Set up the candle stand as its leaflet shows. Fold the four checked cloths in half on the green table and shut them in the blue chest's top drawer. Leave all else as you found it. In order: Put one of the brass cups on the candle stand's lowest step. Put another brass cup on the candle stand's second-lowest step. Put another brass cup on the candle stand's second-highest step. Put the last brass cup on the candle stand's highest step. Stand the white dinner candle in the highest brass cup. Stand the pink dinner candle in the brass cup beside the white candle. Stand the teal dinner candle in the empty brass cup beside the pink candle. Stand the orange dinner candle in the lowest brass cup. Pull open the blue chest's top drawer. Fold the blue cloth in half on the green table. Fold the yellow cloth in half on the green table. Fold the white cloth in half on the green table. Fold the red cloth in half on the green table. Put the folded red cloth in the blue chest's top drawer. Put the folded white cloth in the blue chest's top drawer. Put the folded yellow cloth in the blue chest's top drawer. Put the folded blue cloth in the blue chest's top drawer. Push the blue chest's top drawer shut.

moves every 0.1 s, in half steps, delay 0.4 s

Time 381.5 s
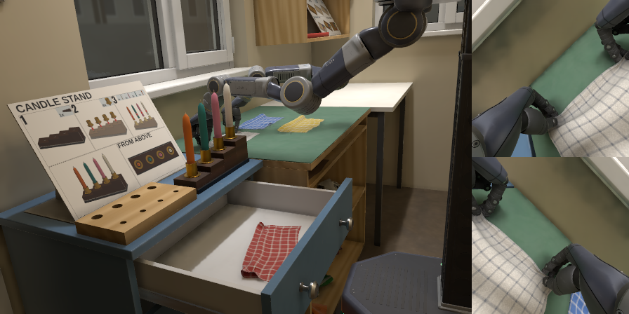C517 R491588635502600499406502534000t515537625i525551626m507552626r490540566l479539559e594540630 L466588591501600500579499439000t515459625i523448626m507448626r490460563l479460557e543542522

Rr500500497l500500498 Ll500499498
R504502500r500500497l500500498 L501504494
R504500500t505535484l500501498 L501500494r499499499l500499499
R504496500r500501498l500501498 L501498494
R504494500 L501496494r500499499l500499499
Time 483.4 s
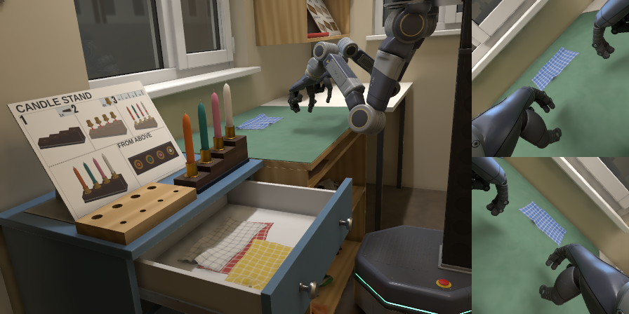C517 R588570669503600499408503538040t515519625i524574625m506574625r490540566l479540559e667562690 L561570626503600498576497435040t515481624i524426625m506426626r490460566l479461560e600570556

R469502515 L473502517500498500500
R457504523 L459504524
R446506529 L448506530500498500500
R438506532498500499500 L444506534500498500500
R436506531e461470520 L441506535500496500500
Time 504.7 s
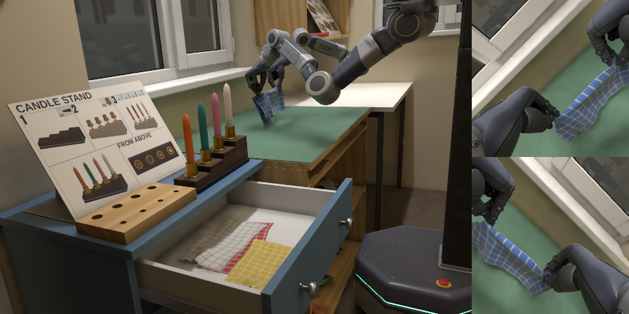C517 R544556690499600501406499534000t515540625i522552626m505550626r490543556l478542551e638537700 L521556650500600500579500438000t515447621i527448626m505463618r490457556l478458551e570545573

R530498487 L528498482
R527498488e511504505 L525498483
R519500491 L516496488
R512498497 L510498491
hold
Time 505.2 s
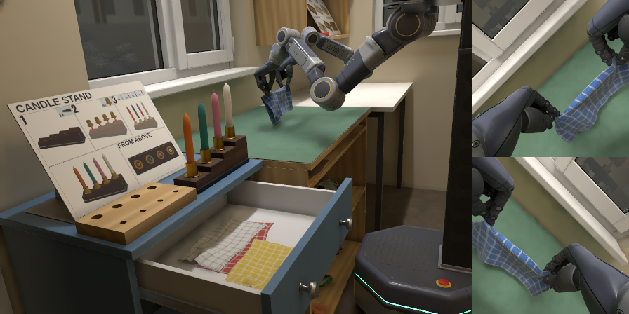C517 R551555686499600501406499534000t515540625i522552626m505550626r490543556l478542551e642541701 L529555646500600500579500438000t515447621i527448626m505463618r490457556l478458551e573550570

hold
L502498496
hold
R504500502500500500500
hold
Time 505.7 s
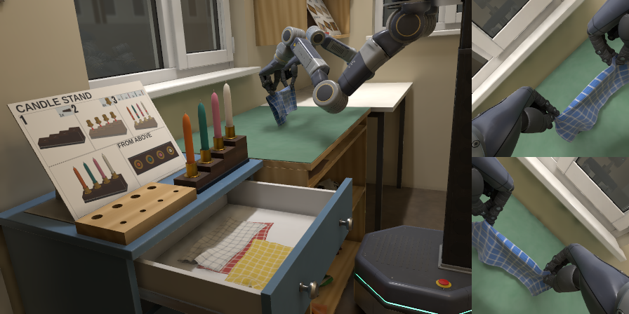C517 R556555683500600501406499534000t515540625i522552626m505550626r490543556l478542551e644542701 L534555643500600500579500438000t515447621i527448626m505463618r490457556l478458551e575552569

hold
hold
hold
hold
hold
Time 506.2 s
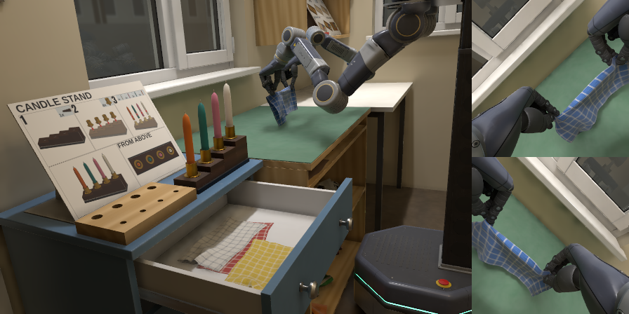C517 R556555683500600500406500534000t515540625i522552626m505550626r490543556l478542551e644542701 L534555643500600500579500438000t515447621i527448626m505463618r490457556l478458551e575552569

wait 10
R507498499 L504498495
R512496497 L510496491
R521496492 L522496485
R532496486 L530496481e506510485
R541498481 L536496477e507512484
R545496478 L540496474
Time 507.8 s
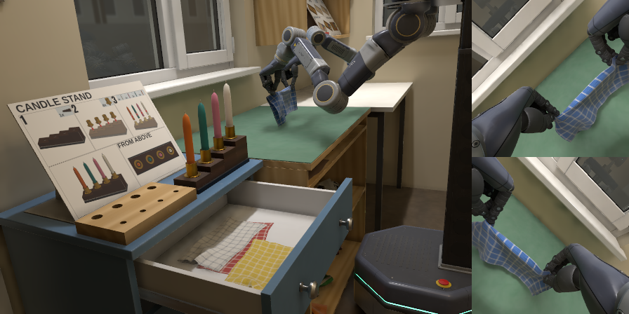C517 R557555683500600500406500534000t515540625i522552626m505550626r490543556l478542551e645543701 L534555643500600500579500438000t515447621i527448626m505463618r490457556l478458551e575552569

R545496478 L543496473
R546496479 L544496474
R546496479 L544496474
R545496478e514506502 L543496473
R545496478 L543494473
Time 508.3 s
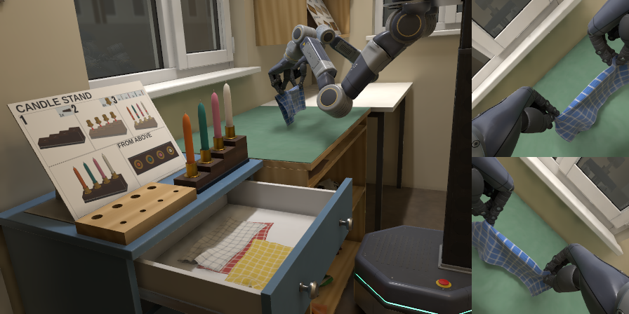C517 R566554678499600500406499534000t515540625i522552626m505550626r490543556l478542551e648546701 L544554637500600500579500438000t515447621i527448626m505463618r490457556l478458551e577555566

R545496478 L543494473
R542496479 L540496474
R536496483 L534498478
R526498490 L524498484
R518500495 L514498489
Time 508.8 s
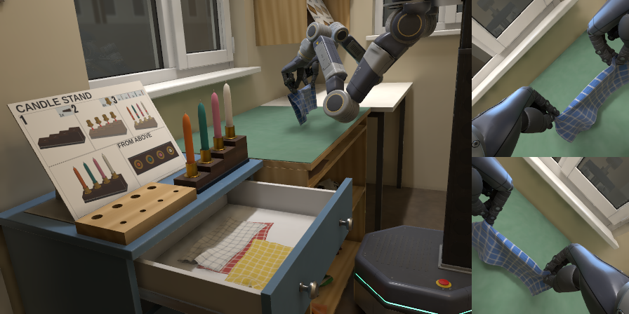C517 R578553672499600500406499534000t515540625i522552626m505550626r490543556l478542551e653549700 L555553631500600500579500438000t515447621i527448626m505463618r490457556l478458551e582559563

R510498498
R504498500 L502498496
hold
hold
hold
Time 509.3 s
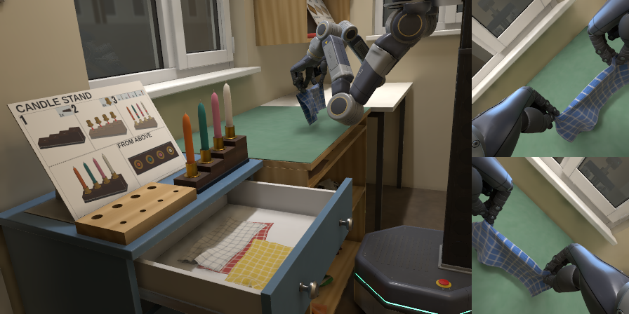C517 R585553668499600500406499534000t515540625i522552626m505550626r490543556l478542551e655551699 L562553627500600500578500438000t515447621i527448626m505463618r490457556l478458551e585562562

B500501500
B499504500
B497510500
B496516500
B495522500
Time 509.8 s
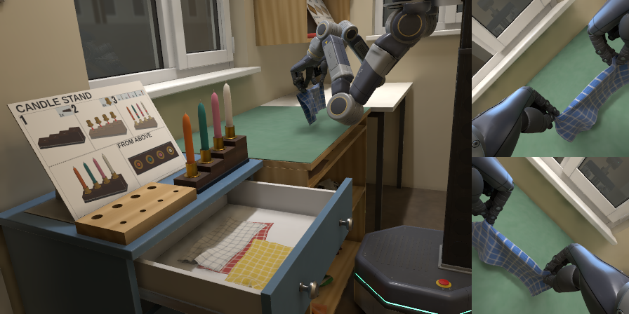C517 R585553668500600500406500534000t515540625i522552626m505550626r490543556l478542551e655551699 L562553627500600500579500438000t515447621i527448626m505463618r490457556l478458551e585562563

B493527500
B492533500
B491538501
B490543501
B488547500
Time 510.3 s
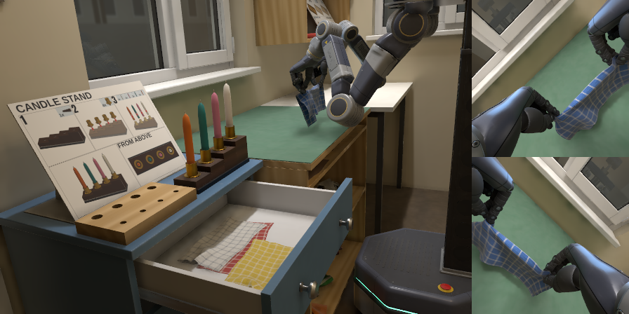C517 R583553662500600500406500534000t515540625i522552626m505550626r490543556l478542551e653551692 L561553621500600500578500438000t515447621i527448626m505463618r490457556l478458551e583562556

B487551500
L501498494 B486555500
B486559500
B485562501
B484564501
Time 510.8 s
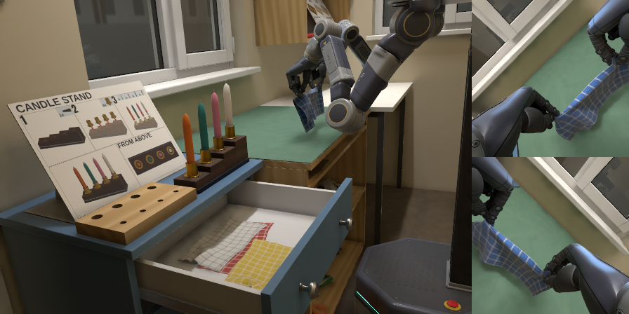C517 R576553637500600500406500534000t515540625i522552626m505550626r490543556l478542551e647551671 L554553596500600500579500438000t515447621i527448626m505463618r490457556l478458551e577562534

B484566500
B483568500
B483569501
B483570501
B483570500
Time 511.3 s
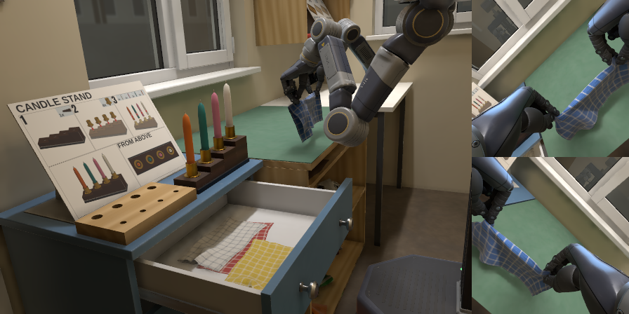C517 R567553603500600500406500534000t515540625i522552626m505550626r490543556l478542551e638551638 L545553562500600500579500438000t515447621i527448626m505463618r490457556l478458551e569562501

B483569500
B483569501
B483568501
B484566500
B484563500
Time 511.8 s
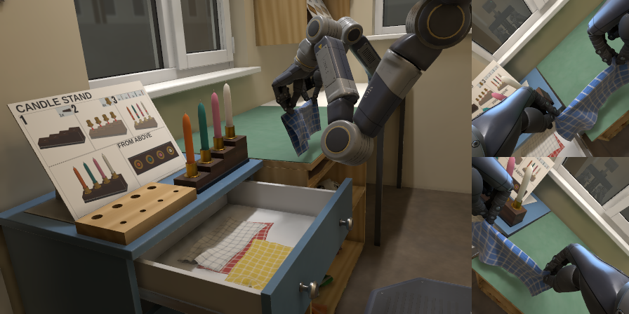C517 R557553564500600500406500534000t515540625i522552626m505550626r490543556l478542551e628551599 L535553523500600500579500438000t515447621i527448626m505463618r490457556l478458551e558562463

B485561501
B486558501
B487554500
B487550500
B488546500
